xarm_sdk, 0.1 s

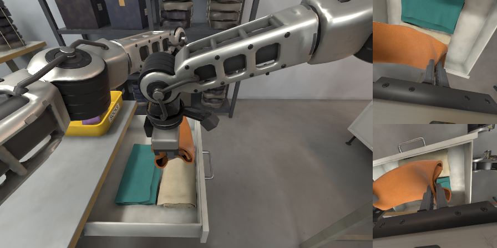R 387 37 848, 14 0 -99, -99 0 -14, 8. L 572 39 850, -15 0 -99, 99 1 -15, 5. Base. Head 0 40. Camera 125 0 1160, 76 0 -65, 0 -100 0
right.set_servo_cartesian([387.4, 37.3, 848.4, -171.7, -0.2, -90.2])
right.set_gripper_position(62)
left.set_servo_cartesian([571.6, 38.7, 850.3, -171.3, 0.0, 90.3])
left.set_gripper_position(40)
base.move(0.0, 0.0, 0.0)
head.move(0.0, 40.2)

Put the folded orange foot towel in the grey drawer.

right.set_servo_cartesian([387.4, 37.3, 823.4, -171.7, -0.1, -90.4])
right.set_gripper_position(40)
left.set_servo_cartesian([571.5, 38.7, 825.4, -171.4, 0.0, 90.2])
left.set_gripper_position(32)
head.move(0.0, 40.1)
